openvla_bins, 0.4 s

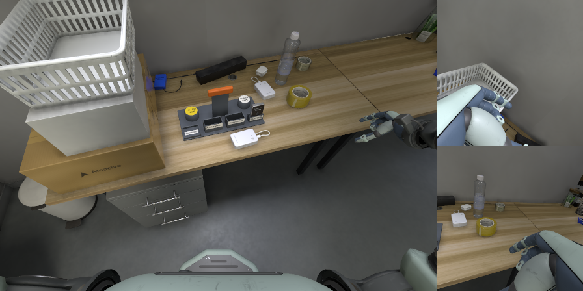R 402 -46 561, -50 22 84, 50 -71 49, 48, tips 12 -2 105, 12 81 105, 5 37 62, -9 34 55. L -143 -281 216, 55 -48 69, 84 29 -47, 43, tips 13 -1 105, 13 -77 106, 5 -37 62, -8 -33 55. Base. Head 0 56. Camera 1424, 0 -56 -83

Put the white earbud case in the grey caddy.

128 128 129 128 128 128 151 128 128 128 128 128 128 128 128 128 128 128 128 128 127 129 128 128 128 137 128 128 128 128 128 128 128 128 128 128 128 128 161 114 123 128 128
